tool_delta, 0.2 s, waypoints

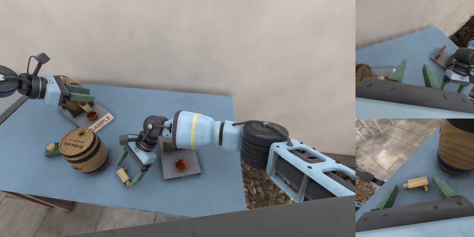R -184 558 214, -56 67 -49, -66 0 75, 90. L -315 374 422, 63 62 47, 63 -4 -78, 44. Base. Camera 594, 0 77 64, 100 0 0

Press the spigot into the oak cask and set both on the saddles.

R496499514500500500500 L501500500 B500500500
